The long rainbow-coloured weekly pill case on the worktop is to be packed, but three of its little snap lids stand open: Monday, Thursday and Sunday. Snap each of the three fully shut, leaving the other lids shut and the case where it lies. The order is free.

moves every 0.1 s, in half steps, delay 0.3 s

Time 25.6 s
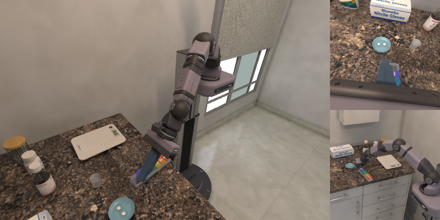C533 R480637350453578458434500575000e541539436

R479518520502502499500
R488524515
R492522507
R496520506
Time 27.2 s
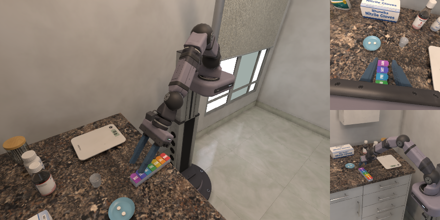C533 R476631360452578460436500577061e539532441

R517472513501500497513
R506492504
hold
hold
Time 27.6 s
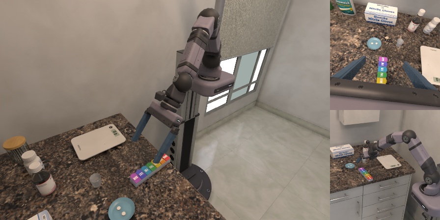C533 R483617366452578460436500577128e545519450

hold
hold
hold
hold
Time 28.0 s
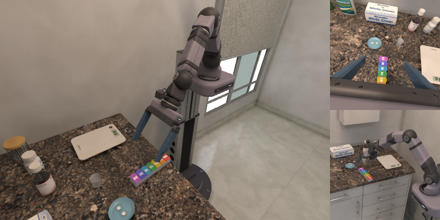C533 R483617366453579461436500577128e546518450

hold
hold
hold
hold
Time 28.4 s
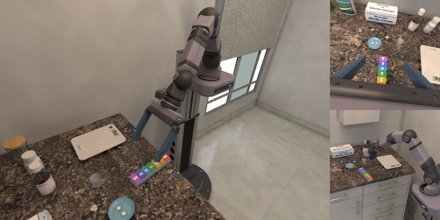C533 R483617366453579461436500577128e546518450

hold
hold
hold
hold
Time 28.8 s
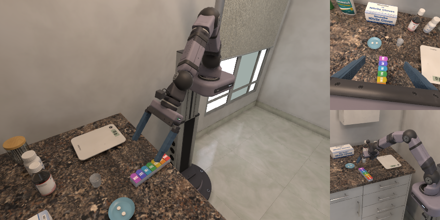C533 R483617366453579461436500577128e546518450

done
